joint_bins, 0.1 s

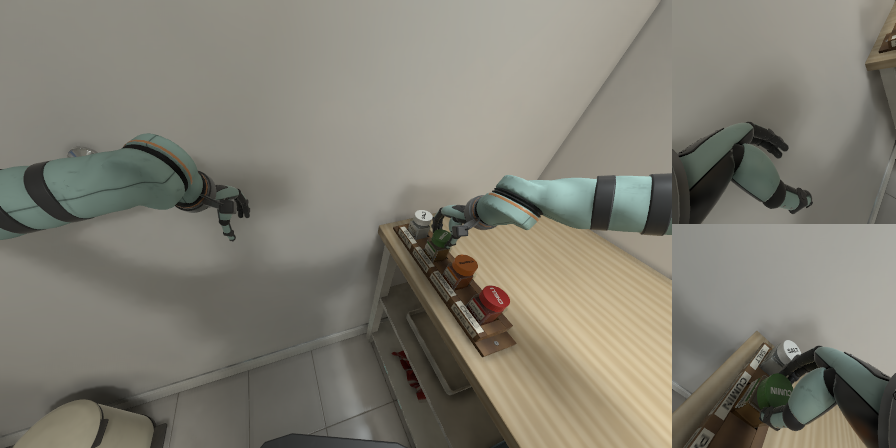R joints 110 74 -110 110 -124 45 -131, 552 -224 100, 0 0 -100, 97 23 0, 39, tips 13 13 104, 18 64 105, 3 64 105. L joints 81 82 -58 126 95 -91 94, 488 234 178, 0 0 -100, -100 0 0, 55, tips 13 -6 105, 18 -74 106, 4 -73 105. Torso joints 225. Base. Camera 159 6 494, 73 5 -68, 6 -100 -1

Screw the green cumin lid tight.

131 119 128 129 112 160 160 72 128 131 126 128 126 127 128 126 128 128 128 128 128 128 128 128 173 128 128 128 128 128 128 128 128 128 128 128 128 128
